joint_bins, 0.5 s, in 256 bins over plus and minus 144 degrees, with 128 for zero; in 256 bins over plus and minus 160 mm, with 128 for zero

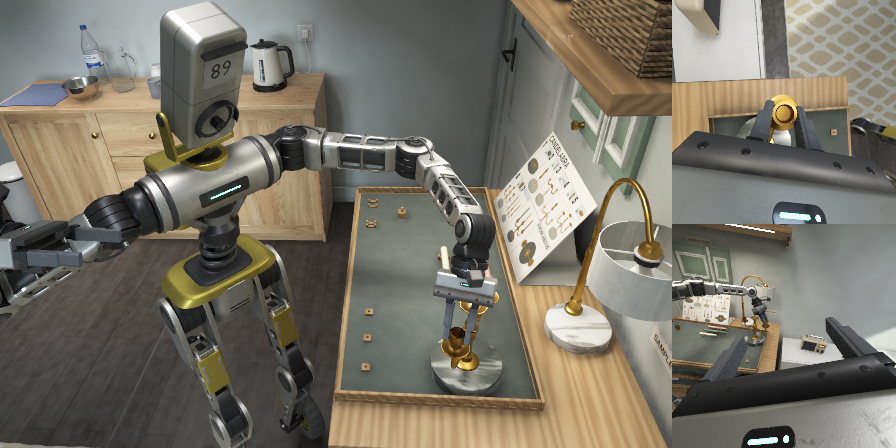R joints -40 54 95 135 -40 62 -41, 260 -298 521, 69 72 -7, 69 -63 36, 110. L joints 88 41 -90 69 106 -64 143, 601 190 225, 24 -44 -87, -88 -48 0, 29. Torso joints 470. Base. Camera 992 -391 983, -64 50 -58, 64 76 -6

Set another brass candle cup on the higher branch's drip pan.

128 128 128 128 128 128 128 255 127 128 128 128 128 129 128 44 128 128 128 128
